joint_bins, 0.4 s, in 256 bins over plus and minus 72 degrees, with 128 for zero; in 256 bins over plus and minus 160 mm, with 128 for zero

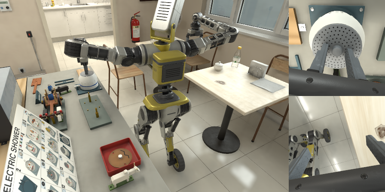R joints 32 103 -8 119 -68 105 -153, 288 -404 241, 0 0 -100, 0 -100 0, 110. L joints 23 110 -29 114 105 -79 -83, 309 459 133, 0 0 -100, -99 11 0, 34. Torso joints 389. Base. Camera -966 480 697, 79 -29 -54, -34 -94 -1

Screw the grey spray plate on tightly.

128 128 128 128 128 128 128 255 119 134 131 128 133 135 209 80 128 128 128 128
